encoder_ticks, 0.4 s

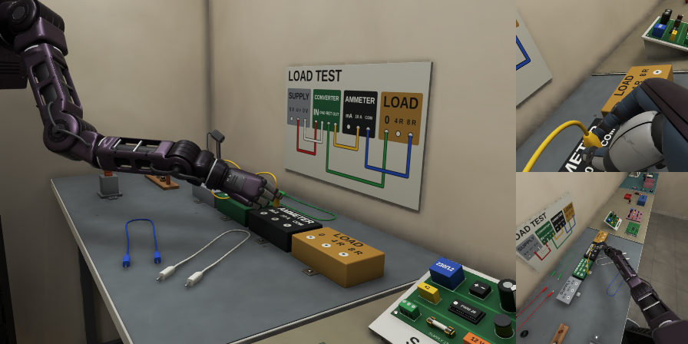R joints -22 27 82 64 51 -25 41, 78 -750 98, 74 -43 -51, -50 -86 0, 2, tips 13 29 105, 14 50 106, 6 38 54, -9 36 49, -18 35 44. Torso joints 791. Base. Camera -749 -1009 337, 92 33 -21, 34 -94 0
1797,2350,2985,2780,2633,1765,2516,2,13,29,105,14,50,106,6,38,54,-9,36,49,-18,35,44,791,0,0,2048

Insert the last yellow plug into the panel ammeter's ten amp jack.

1790,2354,2973,2754,2684,1782,2490,0,15,37,102,15,41,103,6,38,54,-9,36,49,-18,34,44,791,0,0,2048
